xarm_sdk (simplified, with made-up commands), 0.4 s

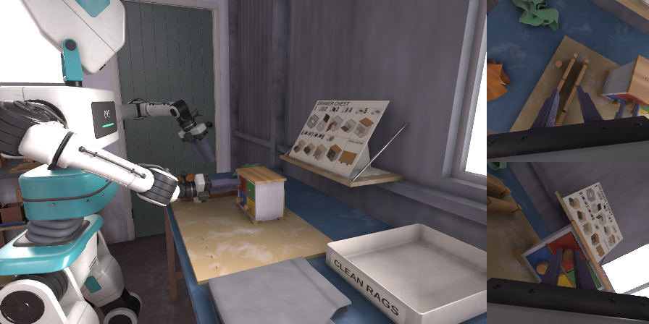R 549 176 118, 98 20 0, 13 -60 79, 25. L 449 363 182, 45 14 -88, 68 -69 24, 40. Base. Camera 411 -871 448, 15 96 -22, 99 -16 0
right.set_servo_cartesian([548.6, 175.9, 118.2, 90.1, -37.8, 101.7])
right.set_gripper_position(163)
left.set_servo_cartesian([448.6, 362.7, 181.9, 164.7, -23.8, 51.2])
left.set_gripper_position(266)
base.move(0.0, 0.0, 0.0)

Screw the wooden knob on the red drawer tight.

right.set_servo_cartesian([549.9, 175.5, 118.2, 269.6, -87.9, -77.8])
right.set_gripper_position(130)
left.set_servo_cartesian([449.1, 362.8, 181.5, 164.7, -23.8, 51.2])
base.move(0.1, 0.1, 0.0)
